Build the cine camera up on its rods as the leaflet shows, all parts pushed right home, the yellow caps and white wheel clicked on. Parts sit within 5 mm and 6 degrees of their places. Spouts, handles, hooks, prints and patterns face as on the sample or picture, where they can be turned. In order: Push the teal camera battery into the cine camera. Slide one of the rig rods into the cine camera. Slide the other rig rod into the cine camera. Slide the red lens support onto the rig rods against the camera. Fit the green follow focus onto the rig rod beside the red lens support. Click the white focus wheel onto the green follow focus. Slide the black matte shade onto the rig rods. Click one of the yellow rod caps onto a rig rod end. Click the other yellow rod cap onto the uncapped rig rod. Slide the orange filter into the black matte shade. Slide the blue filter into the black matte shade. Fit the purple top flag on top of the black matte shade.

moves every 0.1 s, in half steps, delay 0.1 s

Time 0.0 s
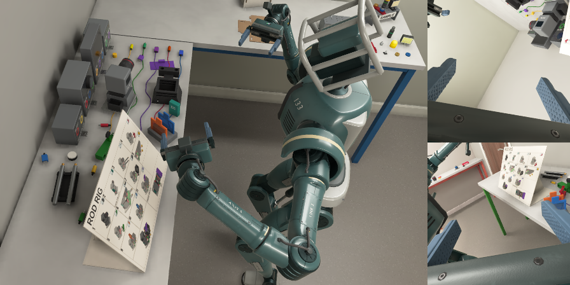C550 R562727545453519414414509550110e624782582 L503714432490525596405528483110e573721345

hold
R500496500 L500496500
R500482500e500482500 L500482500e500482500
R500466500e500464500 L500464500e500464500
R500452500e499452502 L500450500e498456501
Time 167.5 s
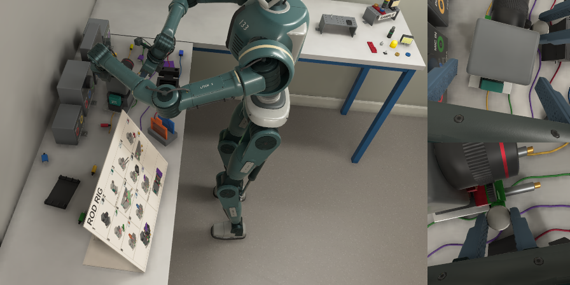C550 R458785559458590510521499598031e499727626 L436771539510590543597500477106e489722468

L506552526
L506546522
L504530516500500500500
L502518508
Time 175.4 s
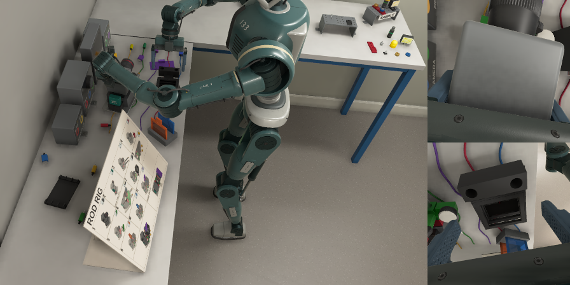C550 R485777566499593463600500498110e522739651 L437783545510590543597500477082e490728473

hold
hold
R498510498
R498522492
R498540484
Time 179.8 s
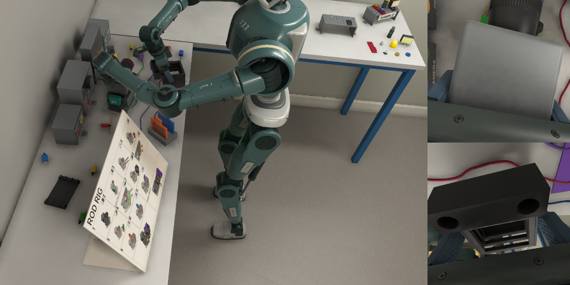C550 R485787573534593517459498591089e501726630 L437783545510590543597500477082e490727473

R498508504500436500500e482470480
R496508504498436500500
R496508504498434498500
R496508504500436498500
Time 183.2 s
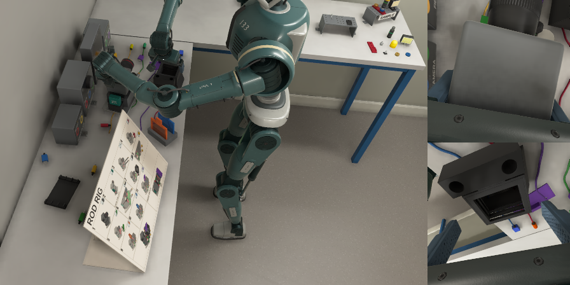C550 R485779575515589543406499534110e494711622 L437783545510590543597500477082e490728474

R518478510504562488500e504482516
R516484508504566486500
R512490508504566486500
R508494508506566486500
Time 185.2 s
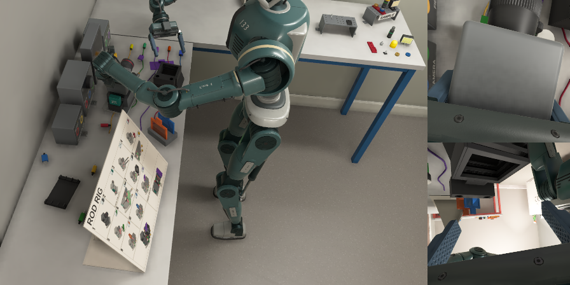C550 R486771583529551419592510539110e527717665 L437783545510590543597500477082e490727473

R496518504486562488500
R498522504486558488500
R500520504488550490500
R500516502492536492500
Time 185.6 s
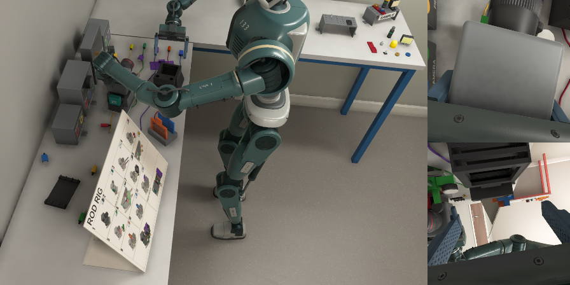C550 R486774583495542409600504496110e542718672 L437783545510590543597500477082e490727474

R498510502494522496500
hold
hold
R500500500500500500500
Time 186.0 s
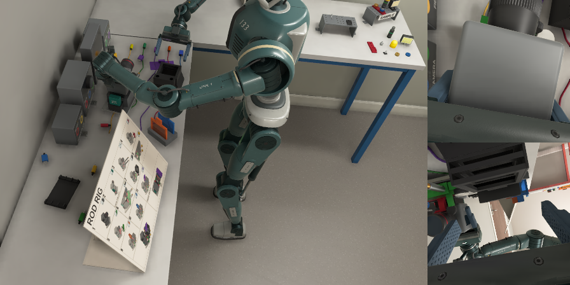C550 R486776584483539409598501482110e548719674 L437783545510590543597500477082e490727473

R500502500
hold
R498504498
R498510494
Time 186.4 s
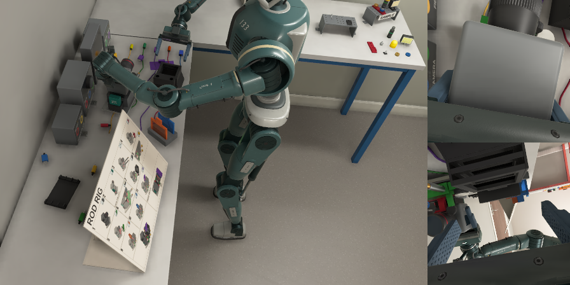C550 R486776584483539410598501482110e548719674 L437783545510590543597500477082e490727473

R498520488
R496538478
R492554470
R492560466
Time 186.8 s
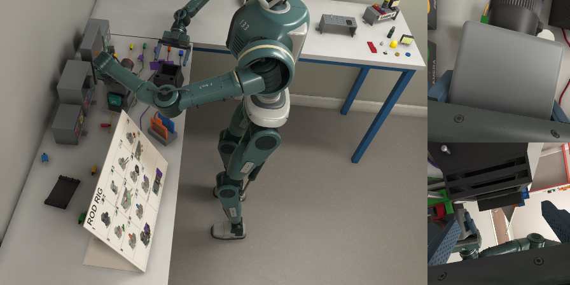C550 R486782580483539409598501482110e546721672 L437783545510590543597500477082e490727474

R492556468502500498500
R494542478
R496526488
hold
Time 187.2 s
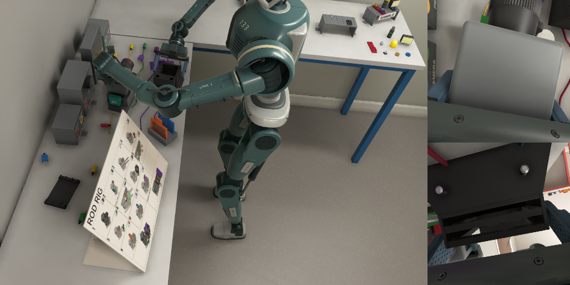C550 R485792574484540410598500482110e540730667 L437783545510590543597500477082e490727473

hold
hold
R498502500500500500467
hold
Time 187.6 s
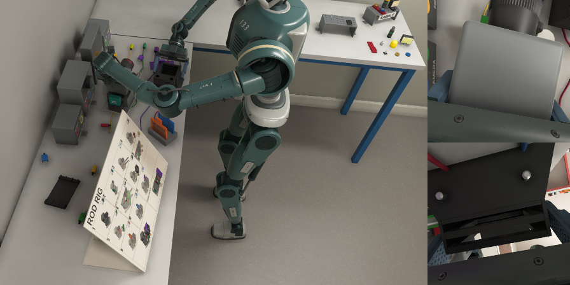C550 R485792574484540410598500482109e540730667 L437783545510590543597500477082e490727473

hold
hold
hold
hold
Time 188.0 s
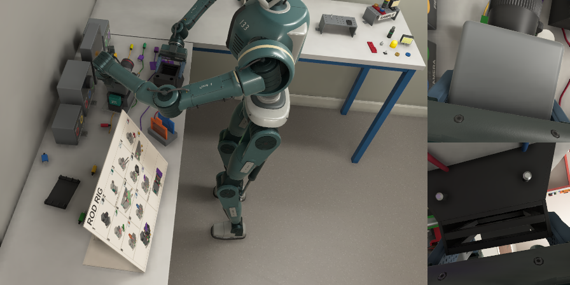C550 R485793574484540410598500482089e540730667 L437783545510590543597500477082e490727473

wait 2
R500494500
R500488502
R496480504506500500500
R494474508512500498500
R490474514526498496500
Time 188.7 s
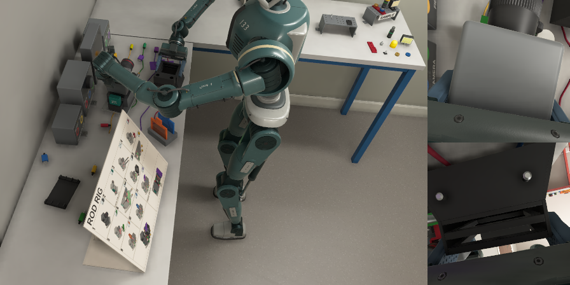C550 R485790574483541410598501482089e540728668 L437783545510590543597500477082e490727473

R488480524538496494500
R484488530550494492500e454414496
R482494536556496492500
R478496540562496492500
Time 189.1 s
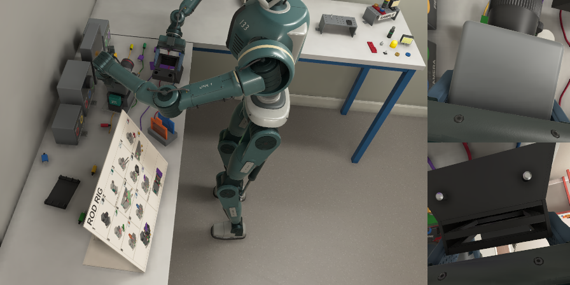C550 R483786579488563424599501485089e533713669 L437783545510590543597500477082e490727474

R476496546564496492500e444428466
R476494550570496492500e446446460
R474492554572496492500e444460454
R470488552572496494500
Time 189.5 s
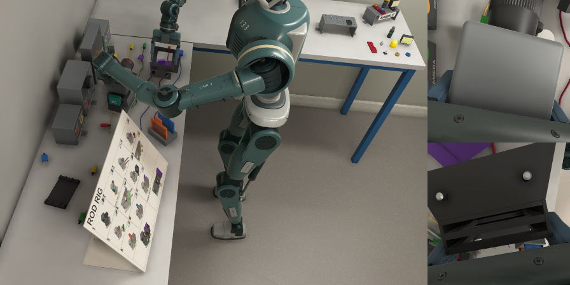C550 R479786589494591460599502489089e522698663 L437783545510590543597500477082e490727473

R468486546566498494500e436468432
R462490534558502494500e442488434
R450490522550504494500e440498424
R436492508540508494500
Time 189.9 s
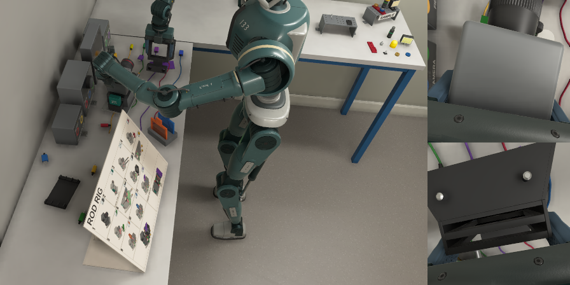C550 R472783599498600507600503491089e509692650 L437783545510590543597500477082e490728474

R428494494532512494500
R428498488526514496500
R434498486522514496500
R450498490514510498500
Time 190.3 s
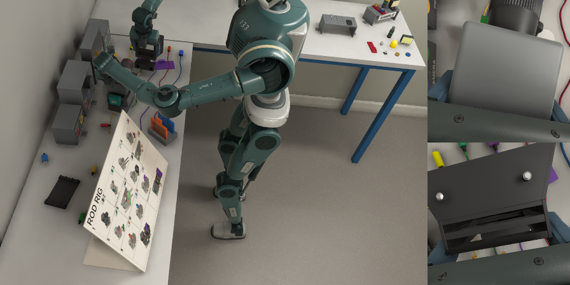C550 R458781599504595532599501484089e498693632 L437783545510590543597500477082e490727473

R468498494508506498500
R484498500504504500500
hold
R498502500
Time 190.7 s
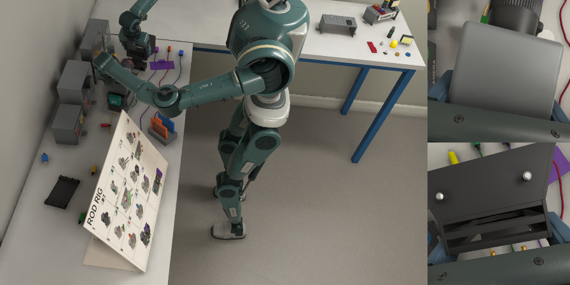C550 R450781597507592539598502479089e494696623 L437783545510590543597500477082e490727473

hold
hold
R496500494
R494500486
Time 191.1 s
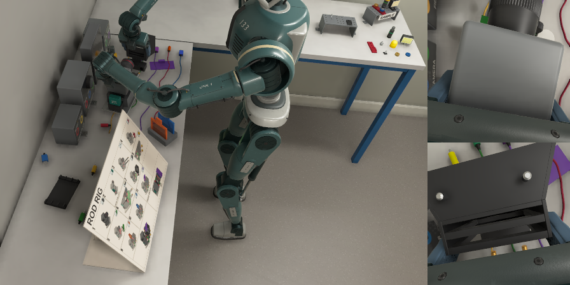C550 R450781597507592539598502479089e494696623 L437783545510590543597500477082e490727473

R492502472
R490502464498500500500
R488502464496500500500
R490502470
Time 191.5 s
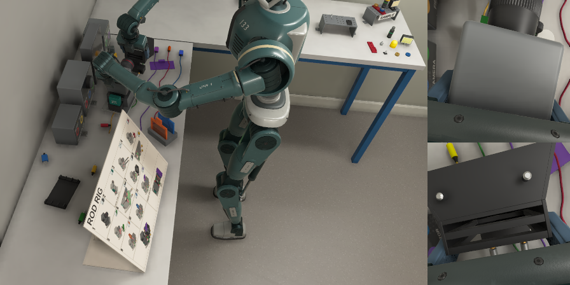C550 R449781591507592538598502479089e493697618 L437783545510590543597500477082e490727473

R494502476
R494500482
R494500486
R494500486
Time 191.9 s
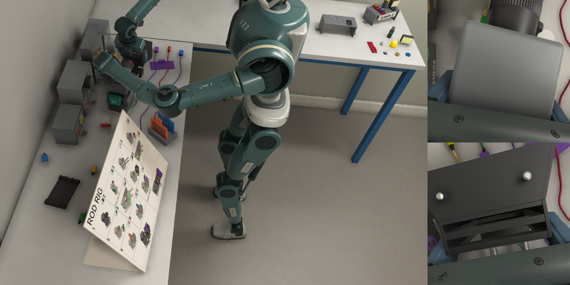C550 R448781588507592538598501478089e492698615 L437783545510590543597500477082e490727473

R496500490
hold
hold
R496500494
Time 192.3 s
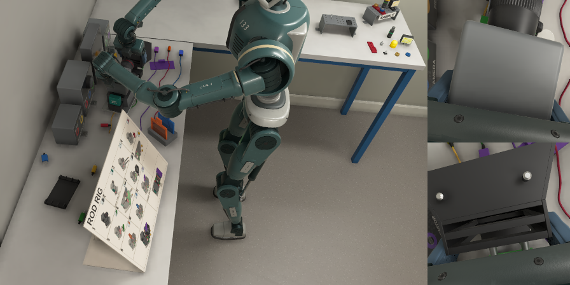C550 R447781586507592538598501478089e492699613 L437783545510590543597500477082e490727473

R496500490
R494500484498498500500
R494500482
R494500482498500498500
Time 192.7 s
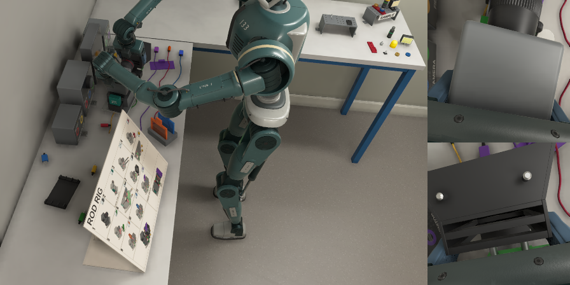C550 R447781584507592538598501479089e492699612 L437783545510590543597500477082e490727473

R496500486
hold
hold
hold
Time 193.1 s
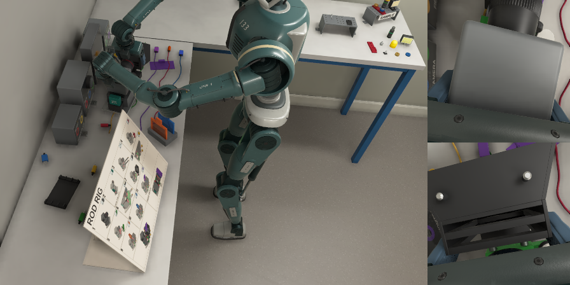C550 R446781583508592538598501479089e491700610 L437783545510590543597500477082e490727473

R498500494
R496500490
R494500484
R494502480
R494500482
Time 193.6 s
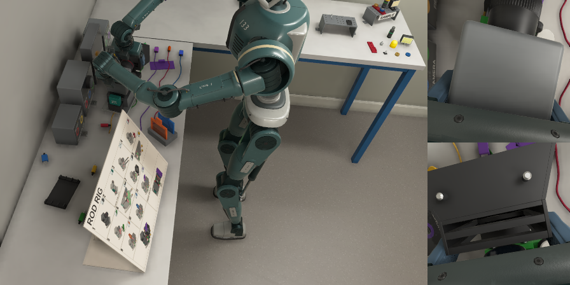C550 R446781581508592538598500479089e491700608 L437783545510590543597500477082e490727473

R496500486
R496500492
hold
R496500496498500500500
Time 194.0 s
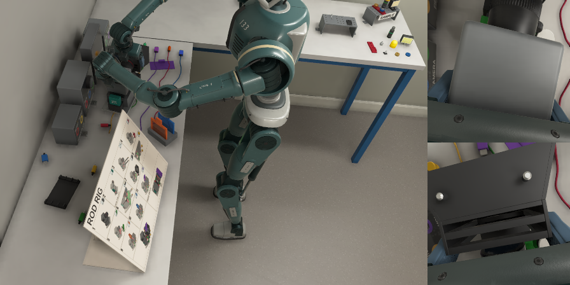C550 R445781579508592538598500479089e491701606 L437783545510590543597500477082e490727473

hold
hold
R496500496
R496500492
R494500486
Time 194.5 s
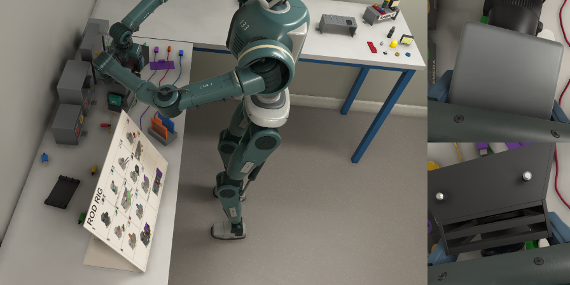C550 R445781579508592538598500479089e491701606 L437783545510590543597500477082e490727473

R494500482
R494500482
R494500486
hold
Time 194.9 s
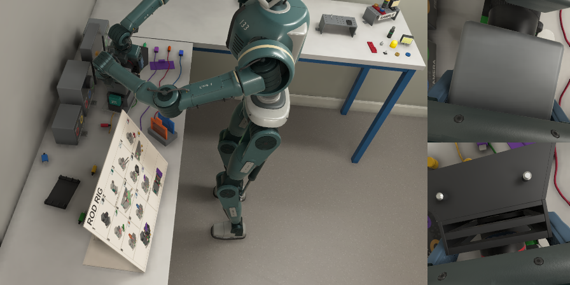C550 R445781577508592539598500479089e491702603 L437783545510590543597500477082e490727473

hold
R496502492
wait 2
R498502496498500500500
R498502500500500500513
hold
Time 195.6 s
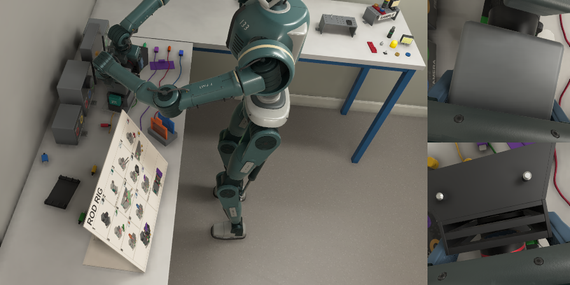C550 R445781576509592539598500479089e491702602 L437783545510590543597500477082e490727473

R498502502500500500500
hold
hold
hold
R498494498
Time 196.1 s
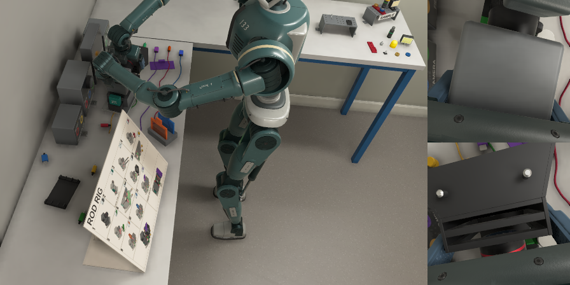C550 R445781576509591540598500480102e491702602 L437783545510590543597500477082e490727473

R498484492
R496466484
R494452480
R492434480500498498500
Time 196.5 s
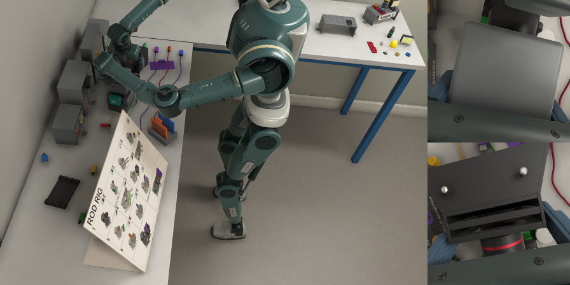C550 R444778575509591539598500480102e491700601 L437783545510590543597500477082e490727473

R490426484502492496500
R488420496506482494500
R488426510510472492460
R486440526512460492460
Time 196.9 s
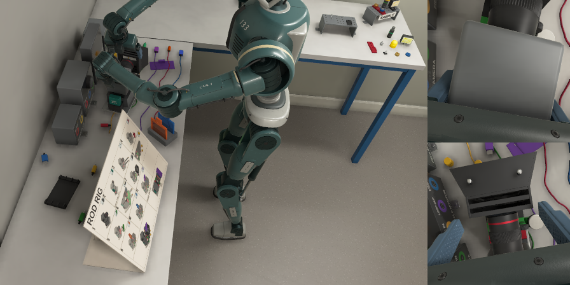C550 R442761572508590543599497488102e491691598 L437783545510590543597500477082e490727474

R488462536514450494460
R492482544518440498460
R494498542518436502460
R494504540516434506460
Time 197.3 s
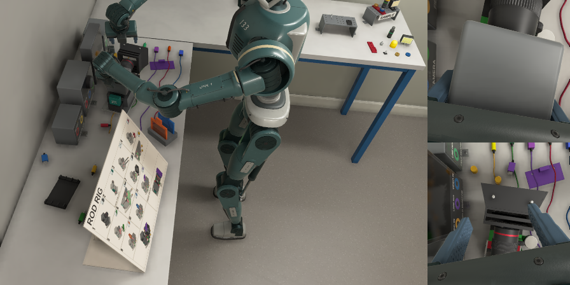C550 R441753578496586551598493519072e493686603 L437783545510590543597500477082e490727473

R494506538514434508460e518460556
R494506536514434510460
R494506534512434510460
R494506534510434512464e526486580
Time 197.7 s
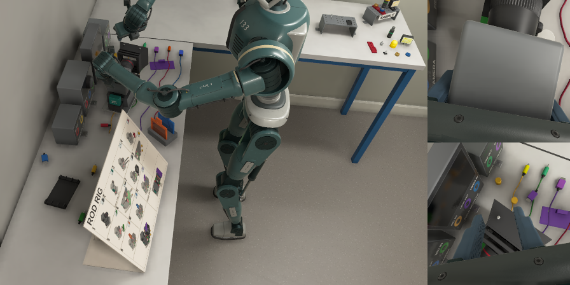C550 R440754587462578550574493567031e497676618 L437783545510590543597500477082e490728473

R496504532510434514500e528506592
R496504530508434514500e536524608
R496504528506434516500e546528610
R496504528502434516500e558538612
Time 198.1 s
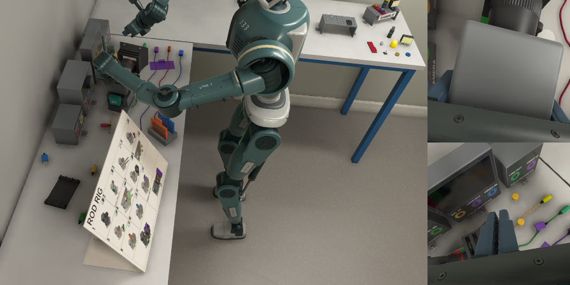C550 R439755593438571533541493591000e502678633 L437783545510590543597500477082e490727473

R498506526502434516500e570560616
R500504526500434518500e586576616
R502504526498434518500e596576602
R504502526496434518500e600564584
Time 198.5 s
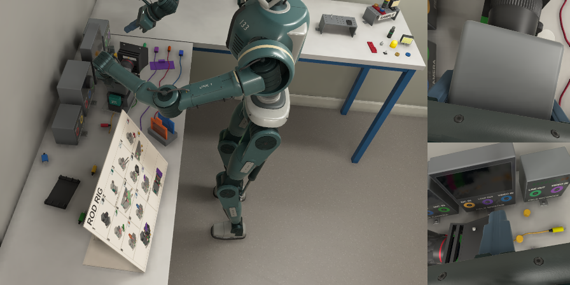C550 R439756598423563500495494600000e517689657 L437783545510590543597500477082e490727473

R506502526494434516500e586540558
R506502524492436514500e558498532
R506502518490440514500
R506498516490442514500e496440490
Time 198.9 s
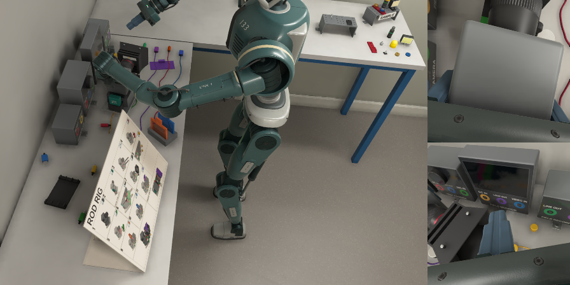C550 R441757603426555461451496587000e534697670 L437783545510590543597500477082e490728473

R508498522488442512500e482456484
R514508522488440508500e470488482
R516526518490442504500e464518482
R516548508492448502500
